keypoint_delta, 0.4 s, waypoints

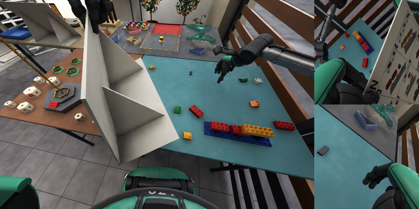R 319 368 439, 0 100 0, 23 0 97, 60, tips 15 9 125, 23 84 126, 6 84 126, -10 40 66, -21 39 60. L -126 74 250, -17 98 5, -94 -17 29, 0, tips 25 -41 124, 23 -54 127, 5 -43 120, -10 -43 56, -22 -42 51. Base. Head 3 44. Camera 1224, -1 82 57, 100 1 0

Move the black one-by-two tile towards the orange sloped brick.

R393513614498502499503500507t500500500i500500500m500500500r500500499l501500499 L500499500500500499500500499t483474487i497513495m499509493r500500500l501501501 B500500500
